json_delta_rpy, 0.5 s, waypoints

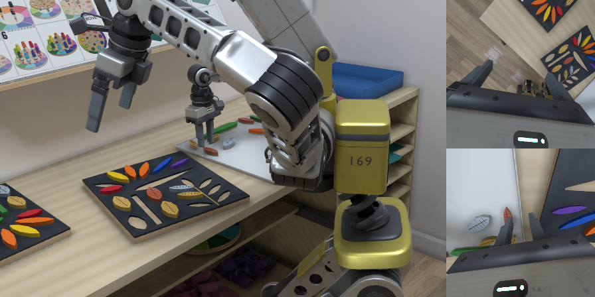R 391 -331 67, 0 0 -100, 44 90 0, 33. L 365 319 386, 40 -2 -91, -5 -100 0, 110. Base. Camera -46 1120 668, 24 -89 -38, -97 -23 -7

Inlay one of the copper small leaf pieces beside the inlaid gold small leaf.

{"right": {"position": {"x": -0.8, "y": -40.4, "z": -22.2}, "rotation": {"roll": -0.2, "pitch": -0.2, "yaw": -5.8}}, "left": {"position": {"x": 0.1, "y": 0.2, "z": -0.2}}}
